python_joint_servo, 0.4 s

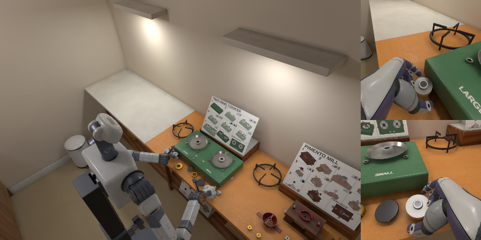R joints -4 36 -27 105 4 -38 85, 499 -201 886, 29 53 -80, 88 -48 0, 53, tips 16 0 124, 15 93 126, 6 43 74, -10 40 66, -22 39 60. L joints 18 25 -54 94 -22 -89 147, 537 200 886, 61 -9 -79, -15 -99 0, 42, tips 15 -8 124, 15 -86 125, 6 -43 74, -10 -40 66, -21 -39 60. Torso joints 867. Base. Camera -112 -878 2323, 43 62 -66, 76 -64 -11
right.servo_j([-0.073, 0.620, -0.466, 1.826, 0.065, -0.661, 1.490])
right.gripper.move(0.053)
right.move_thumb(0.016, 0.000, 0.124)
right.move_index(0.015, 0.093, 0.126)
right.move_middle(0.006, 0.043, 0.074)
right.move_ring(-0.010, 0.040, 0.066)
right.move_little(-0.022, 0.039, 0.060)
left.servo_j([0.316, 0.436, -0.942, 1.646, -0.380, -1.550, 2.561])
left.gripper.move(0.042)
left.move_thumb(0.015, -0.008, 0.124)
left.move_index(0.015, -0.086, 0.125)
left.move_middle(0.006, -0.043, 0.074)
left.move_ring(-0.010, -0.040, 0.066)
left.move_little(-0.021, -0.039, 0.060)
torso.move(0.867)
base.move(0.000, 0.000, 0.000)

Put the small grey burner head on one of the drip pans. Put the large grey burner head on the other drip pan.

right.servo_j([-0.067, 0.619, -0.468, 1.821, 0.069, -0.661, 1.488])
right.gripper.move(0.020)
right.move_thumb(0.016, 0.019, 0.125)
right.move_index(0.015, 0.074, 0.126)
right.move_ring(-0.010, 0.040, 0.067)
right.move_little(-0.021, 0.039, 0.060)
left.servo_j([0.315, 0.439, -0.940, 1.648, -0.378, -1.547, 2.560])
left.gripper.move(0.010)
left.move_thumb(0.015, -0.025, 0.125)
left.move_index(0.015, -0.071, 0.125)
left.move_ring(-0.010, -0.040, 0.065)
left.move_little(-0.021, -0.039, 0.059)
